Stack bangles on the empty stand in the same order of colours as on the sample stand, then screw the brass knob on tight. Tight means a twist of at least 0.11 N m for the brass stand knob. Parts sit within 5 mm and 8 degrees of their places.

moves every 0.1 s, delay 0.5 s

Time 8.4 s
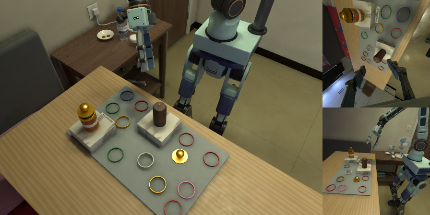C552 R494641409514580442513557581076e552540483

R502509471502486512500
R503509471502486512500
R504510471503486512500
R504510471503486512500
R503511470503486512500
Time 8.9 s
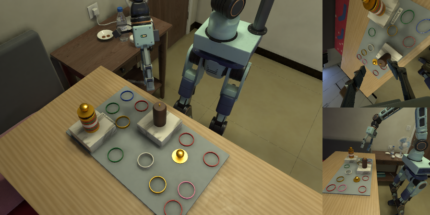C552 R495645394511586450482551584076e549542477

R503511470503485512500
R504512470503485512500
R504513469502486512500
R505515467502486513500
R505516467503486513500
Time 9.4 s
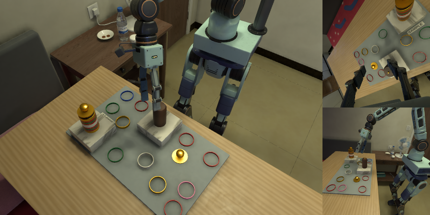C552 R497650378504590457449539577076e546546467

R505517466503486512500
R504519464503486512500
R504524460502487511500
R505528458502489509500
R504533459501493506500
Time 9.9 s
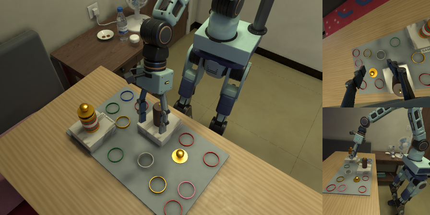C552 R499658361494592462423520560076e545551454

R503536463
R502534474
R501528486
R500516494
hold
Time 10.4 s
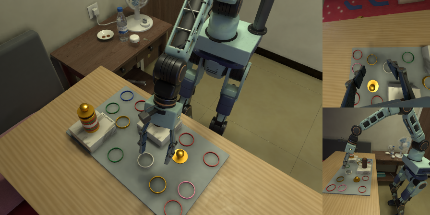C552 R502672338485592465408500540076e546567433

hold
R500500501
hold
hold
hold
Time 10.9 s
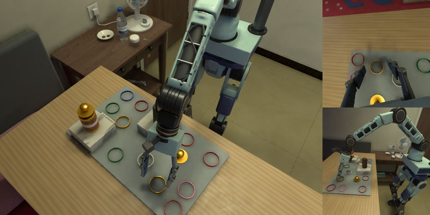C552 R502685330484592464408500540076e545578425

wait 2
R503514500
R505528500
R503532500
R501524500
R500513501
hold
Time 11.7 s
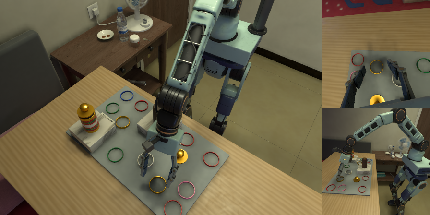C552 R502685330484592464408500540076e545578424

R500500500
hold
R500500500500500500478
hold
hold
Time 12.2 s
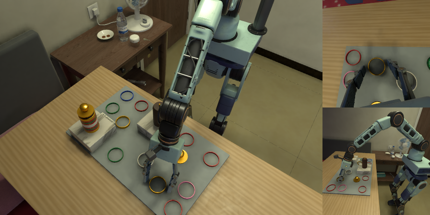C552 R503697330484592464408500540076e544583421

hold
hold
hold
R500498500
R500488501
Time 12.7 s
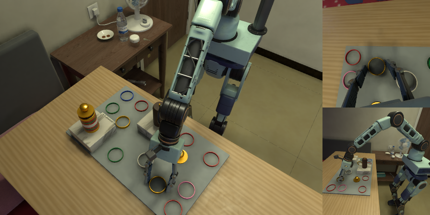C552 R504697330484592464408500540062e544583421

R500476505
R500465514500501500500
R500460523500502500500
R500460530500503500500
R501462534501504499500
R501466537501505499500
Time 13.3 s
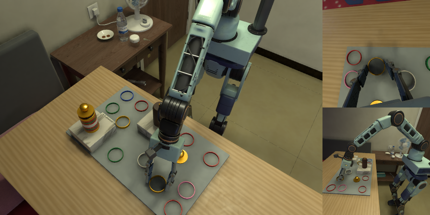C552 R504692331484592464408500540059e545580423

R501468539501505500500
R502471541501505500500
R502472544501505500500
R501476546501504499500
R501480547501504499500
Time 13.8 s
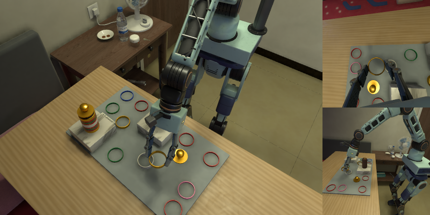C552 R504673345482592464411500545059e549564435

R501486547501504500500
R501492545501503500500
R501499538
R501504529
R501504515
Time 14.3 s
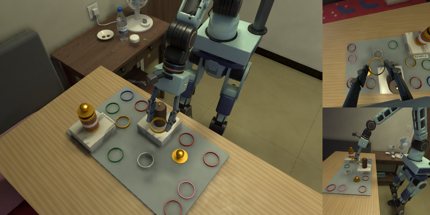C552 R504658369479592466415500552059e556548454

R500502505
hold
hold
R500507500
R500516501
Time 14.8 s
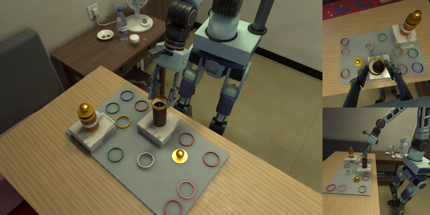C552 R505656389478592467416500555059e561541470

R499525501
R499531501
R500535500
R501537500
R501535500
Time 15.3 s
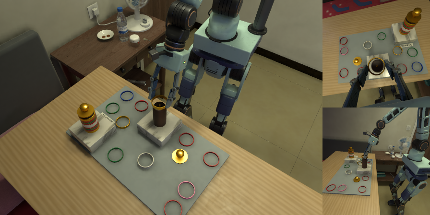C552 R505660389478592467417500555059e560541469

R500532501
R500524500
R500517500
R500508500
hold
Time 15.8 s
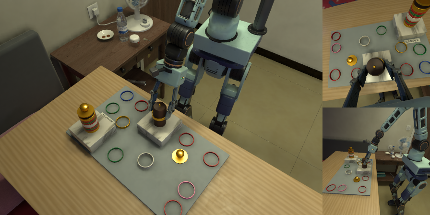C552 R505677389478592467417500555059e554546461

hold
R500500500500500500517
hold
hold
hold
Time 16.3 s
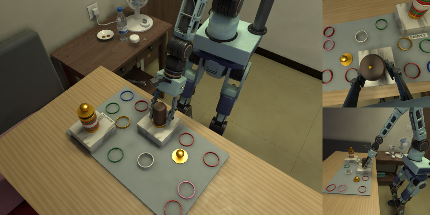C552 R505686389478592467417500555059e549550454

hold
hold
hold
hold
R507489510
R514476520
